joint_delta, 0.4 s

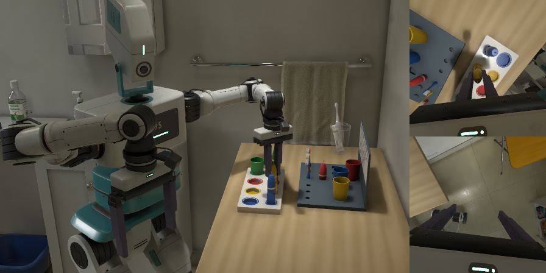R joints 127 49 -111 77 -69 103 -154, 497 -353 250, 0 0 -100, 0 -100 0, 128. L joints 85 82 -75 126 -85 98 -157, 337 354 97, 0 0 -100, -36 -93 0, 26. Torso joints 288. Base. Camera 1215 -938 816, -64 69 -35, 74 67 -4

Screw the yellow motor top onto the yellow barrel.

L497500501501498499462515 B500500500
